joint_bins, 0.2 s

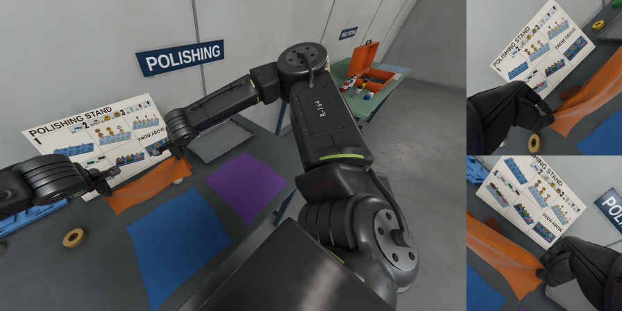R joints 117 42 -125 115 62 -57 84, 540 -150 172, 0 0 -100, 100 0 0, 3, tips 13 33 103, 18 46 105, 4 50 105, -10 42 102, -24 44 91. L joints 105 32 -109 110 60 -69 87, 540 71 172, 0 0 -100, -100 0 0, 0, tips 14 -29 104, 16 -42 105, 6 -38 53, -8 -36 47, -18 -35 43. Torso joints 747. Base. Head -40 45. Camera 116 -52 569, 54 -45 -71, -64 -77 0

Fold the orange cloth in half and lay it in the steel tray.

128 128 128 128 128 128 128 0 128 128 128 128 128 128 128 128 128 128 128 128 128 128 128 128 128 128 128 128 128 128 0 128 128 128 128 128 128 128 128 128 128 128 128 128 128 128 128 134 81 129 128 128
